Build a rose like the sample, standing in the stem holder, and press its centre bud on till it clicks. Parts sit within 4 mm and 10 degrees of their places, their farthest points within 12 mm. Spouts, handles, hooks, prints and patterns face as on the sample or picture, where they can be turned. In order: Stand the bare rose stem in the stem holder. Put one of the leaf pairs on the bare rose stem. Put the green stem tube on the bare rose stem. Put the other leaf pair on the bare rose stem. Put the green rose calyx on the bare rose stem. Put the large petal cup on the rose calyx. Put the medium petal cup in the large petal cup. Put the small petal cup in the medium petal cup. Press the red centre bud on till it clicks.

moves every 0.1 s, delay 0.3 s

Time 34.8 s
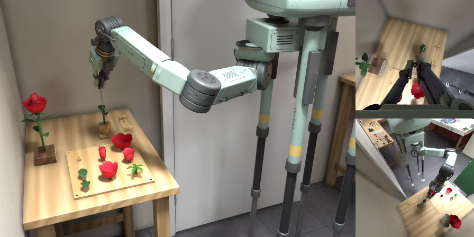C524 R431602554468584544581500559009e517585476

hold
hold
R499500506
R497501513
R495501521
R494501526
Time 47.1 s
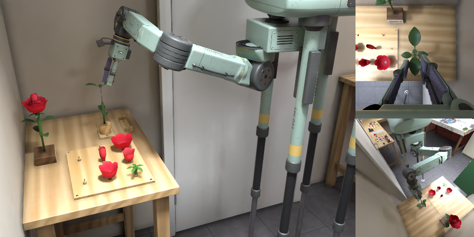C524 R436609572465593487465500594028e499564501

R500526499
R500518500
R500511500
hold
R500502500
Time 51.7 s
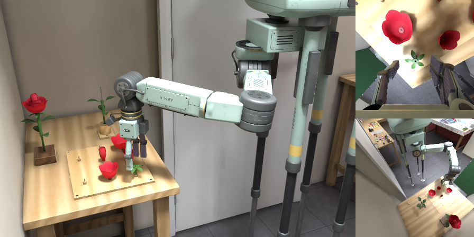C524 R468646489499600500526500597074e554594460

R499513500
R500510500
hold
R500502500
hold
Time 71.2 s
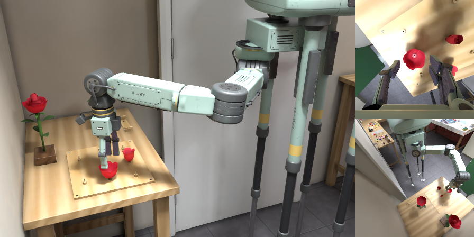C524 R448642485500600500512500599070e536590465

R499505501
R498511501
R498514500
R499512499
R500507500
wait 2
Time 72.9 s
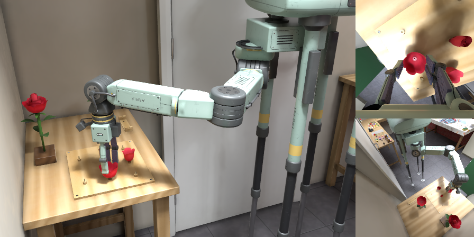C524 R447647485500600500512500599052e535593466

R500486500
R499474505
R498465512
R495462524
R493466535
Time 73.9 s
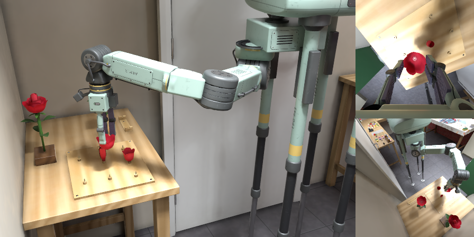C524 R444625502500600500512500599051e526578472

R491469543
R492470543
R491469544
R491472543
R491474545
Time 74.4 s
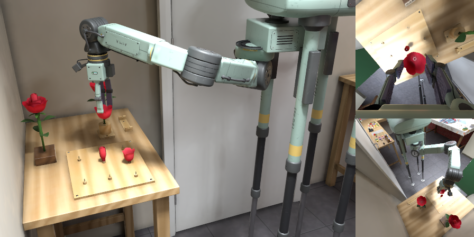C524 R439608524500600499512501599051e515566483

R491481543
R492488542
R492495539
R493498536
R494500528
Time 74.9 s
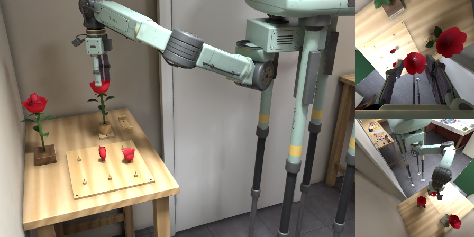C524 R435595548500600500512500599051e504559499

R496501518
R498502508
hold
R500500500501500500500
hold
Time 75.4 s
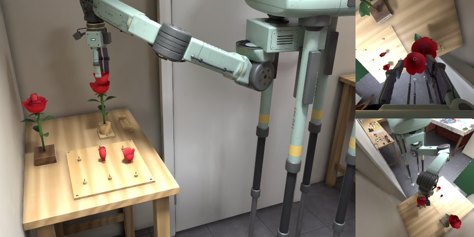C524 R432595563500600500512500599051e498558507

hold
hold
R497500505
R493501512
R492505516
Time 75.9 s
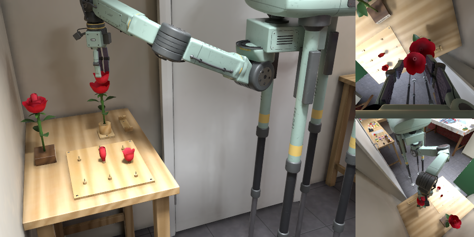C524 R432595563500600500512500599051e498558507

R492509515
R495510509
R498510504
R500508500
R500507499
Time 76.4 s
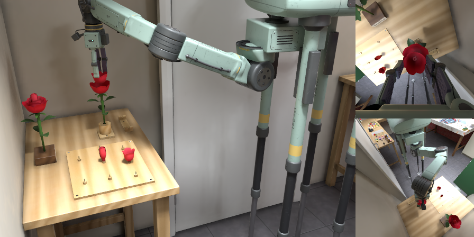C524 R428598569501600500512500599051e495560513

R500504500
hold
hold
hold
R500504500
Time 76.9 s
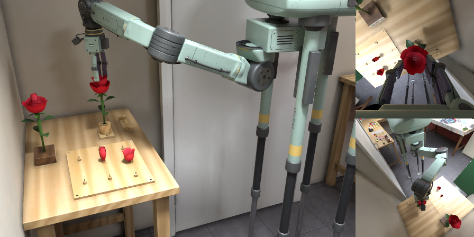C524 R428601569500600500512500599051e494561512

R500508500
R500510500
R500509500
R501506500
hold
R500500500
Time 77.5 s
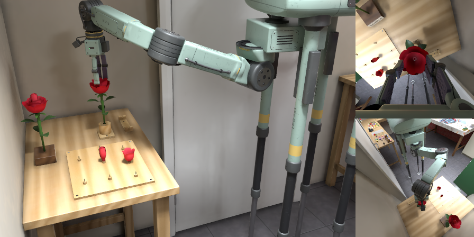C524 R428604569500600500512500599051e494563511

hold
hold
hold
R500500500500500500513
hold
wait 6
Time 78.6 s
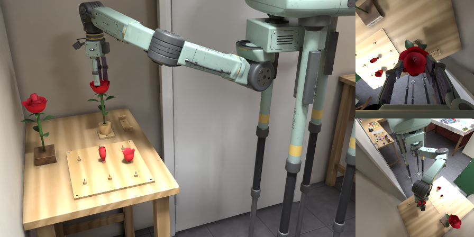C524 R428605569500600500512500599052e494563511

hold
hold
hold
hold
hold
R500495500
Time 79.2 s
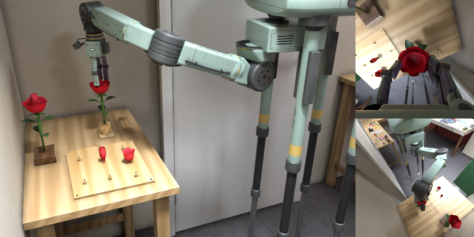C524 R428605569500600500512500599064e494563511

R500488499
R501480499
R503476496
R510480481
R518489464
R524499453
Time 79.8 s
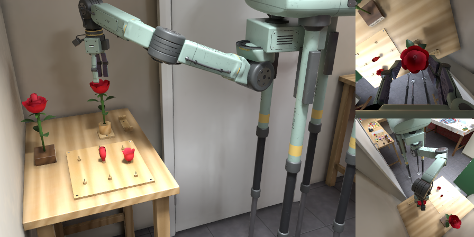C524 R428599569500600500512499599064e495560512

R525506454500499500490
R523516457500498500500
R521525459500497499500e526516463
R520533462500496499500
R518537466500495499500
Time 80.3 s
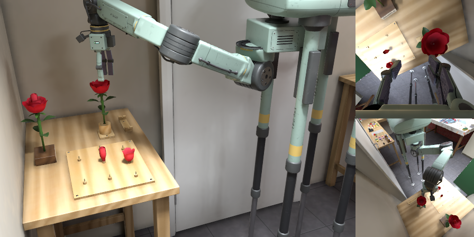C524 R439596549499600500511500599062e509559492

R517539468500495500500
R516539469500495500500
R517540468499495499500
R517539468499495499500
R515536471500496500500
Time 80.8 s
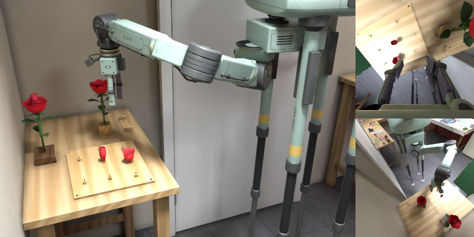C524 R449615530499600500504500600054e523570476

R513532475500497500500
R511528480500498500500
R510525482
R507519487
R505514491
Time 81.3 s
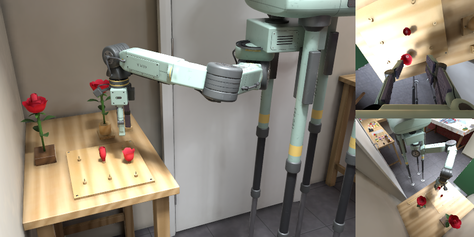C524 R457634515500600500496500600054e535579467

R502507496
hold
hold
R500500500
hold
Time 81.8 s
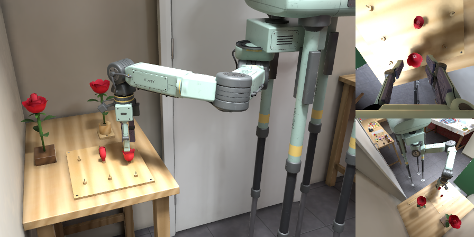C524 R460642510500600500496500600054e538582465

hold
R501506500
R501511501500499500500
R501514501
R500511500
R500507500
hold
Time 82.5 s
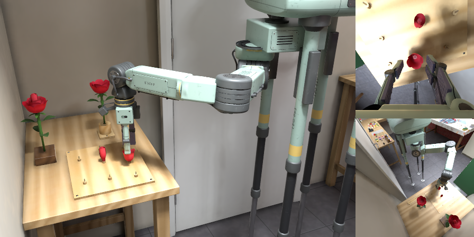C524 R460646510500600500495500600054e538584465

hold
R500500500500500500480
hold
hold
hold
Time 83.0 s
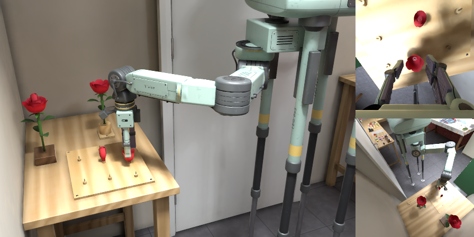C524 R460648510500600500495500600053e538585465

hold
hold
hold
hold
R500494500
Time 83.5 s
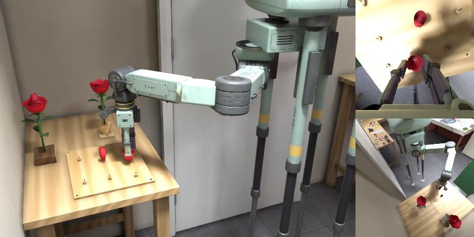C524 R460647510500600500495500600036e538585465

R499486500
R498473504
R495463509e493485505
R490458519
R486458528
R483460533
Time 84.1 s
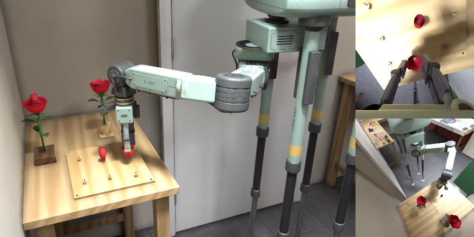C524 R459640511500600500495500600036e537580466

R483460534
R483460534
R483461533
R483461534
R483463533
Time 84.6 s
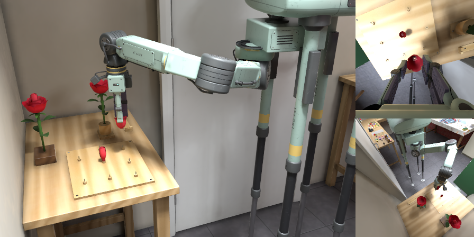C524 R452618526500600500495500600036e523568476

R481464536
R481469537
R481479538
R482488536
R482495535
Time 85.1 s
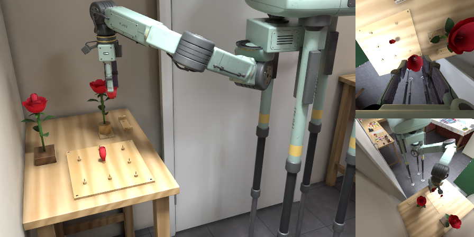C524 R442598545500600500495500600036e510558492

R483499532
R487502526
R491502517
R496501507
hold
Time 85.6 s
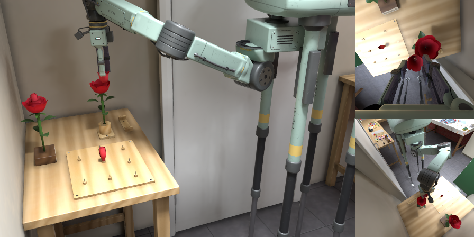C524 R432593564500600500495500600036e499556508

R500501500
hold
hold
hold
R496500504
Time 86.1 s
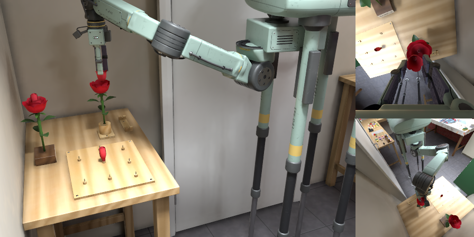C524 R431594566500600500495500600036e498557510

R492502508
R492508509
R495513506
R498513502
R499511501
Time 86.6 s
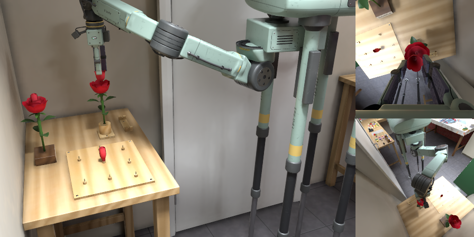C524 R429595569500600500495500600036e496557513

R500508500
R500506500
R500504500
hold
hold
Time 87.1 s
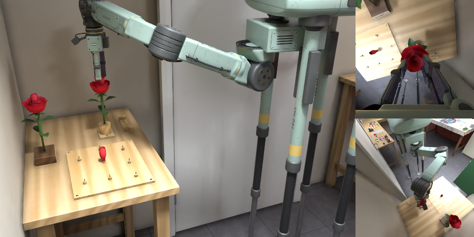C524 R428600569500600500495500600036e495560512

hold
R500502500
R500505500
R500507499
R500506499
hold
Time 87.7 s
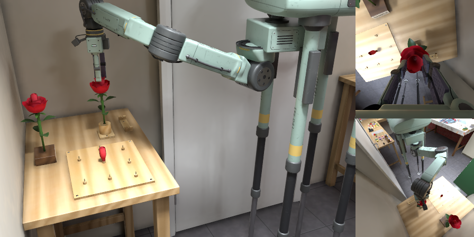C524 R428602569500600500495500600036e495560512

R500501500
hold
hold
hold
R500500500500500500511
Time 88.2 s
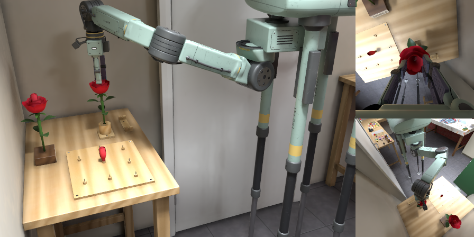C524 R428603569500600500495500600036e495561511

hold
hold
hold
hold
hold
hold
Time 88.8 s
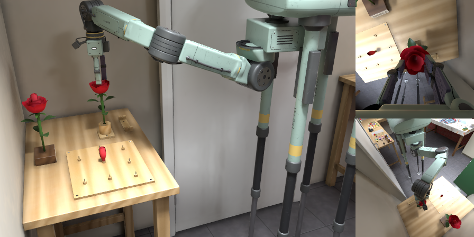C524 R428603569500600500495500600047e495561511

hold
R500495500
R500488500
R501478498
R502474493
R504480475
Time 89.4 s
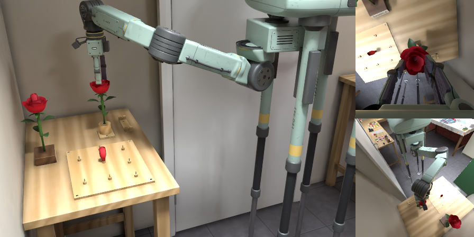C524 R428602569500600500495500600047e495560512

R506492456
R507503446
R508511445500500499493
R508523452
R507533458
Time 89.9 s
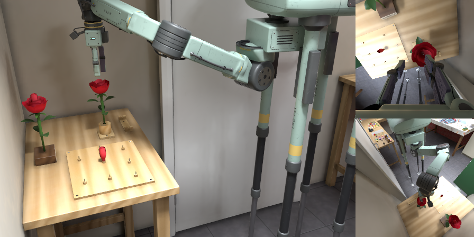C524 R430593556499600500495500600047e502557503

R506540463e515523471
R505544466
R505546467
R505545468500501500500
R505542470
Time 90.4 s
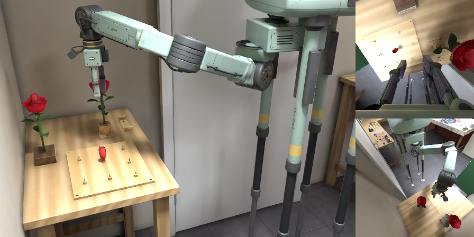C524 R434611531500600500495500600040e511567486

R505538473
R504533476
R503527480
R503521485
R502515490
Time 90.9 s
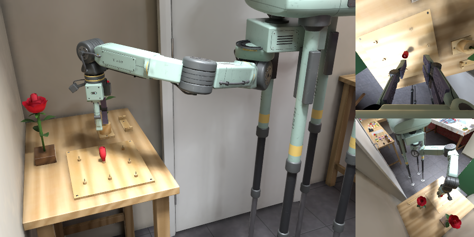C524 R437631517500600500496500600040e518578477

R501508494
R500502498
hold
hold
hold
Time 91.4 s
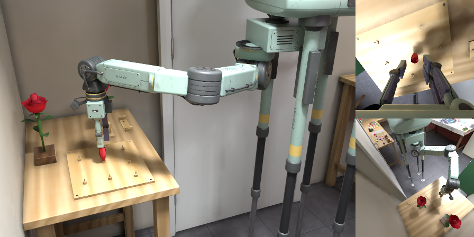C524 R438640511500600500496500600040e520581475

R500504500
R500508500
R500512501500499500500
R499513501
R500512501
R500509500
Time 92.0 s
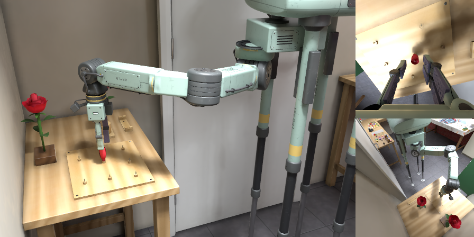C524 R438642511500600500495500600040e520582474

R500505500
hold
hold
R500500500500500501460
hold
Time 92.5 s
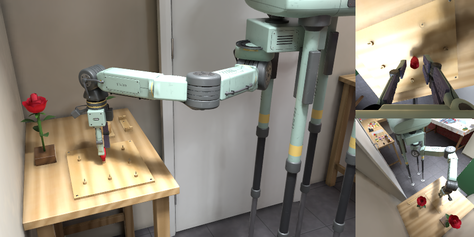C524 R437647511500600500495500600040e520584474

R500500500500500500500
R500500500
hold
hold
hold
hold
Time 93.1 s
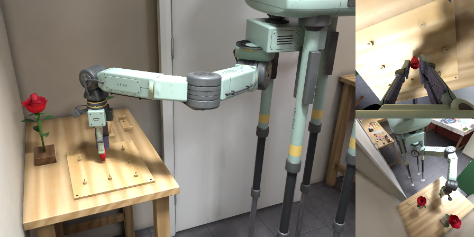C524 R437647511500600500495500600021e520584474

hold
hold
R500494500
R500486500
R500473503
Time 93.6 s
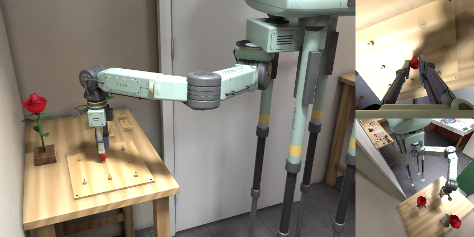C524 R437647511500600500495500600020e520584474

R499464508
R497457517
R496457525
R495456531
R496457532
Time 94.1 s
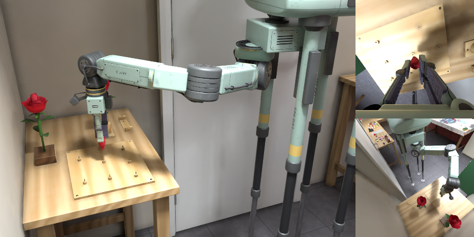C524 R437632515500600500495500600020e519577476

R496457532
R495458531
R495459532
R495459534
R495465536
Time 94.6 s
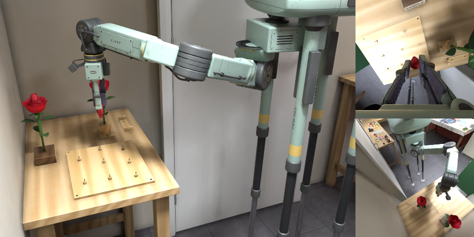C524 R434609531500600500495500600020e512565487

R495473538
R494481539
R494489540
R495497538
R495501536
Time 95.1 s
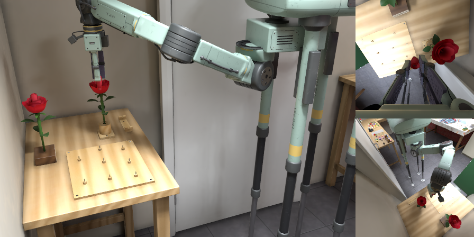C524 R432592551500600500495500600020e503556501

R496502528500500500500
R497502518
R499501508
hold
R500500500
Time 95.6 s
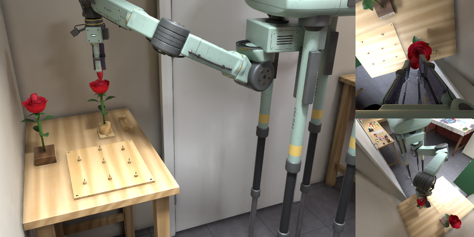C524 R429592567500600500495500600020e497555513

hold
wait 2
R497503503
R494506506
R495511505
R498515502
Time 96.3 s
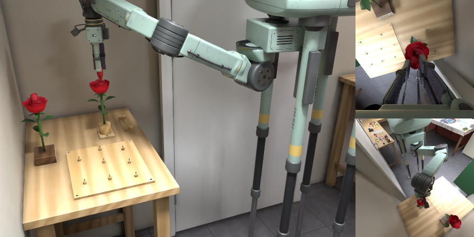C524 R429592568500600500495500600020e496556513

R499514500
R500510500
R500507500
R500506500
R500504500
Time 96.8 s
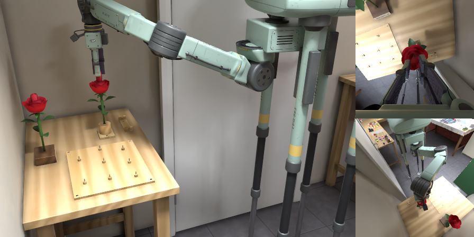C524 R427598569500600500495500600020e495558513

hold
hold
hold
hold
R501503500
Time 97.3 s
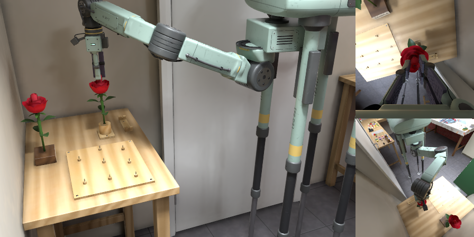C524 R428600569500600500495500600020e495559513

R501506500e499506497
R501508500
R500508500
R500509500
R500511499
R499511499
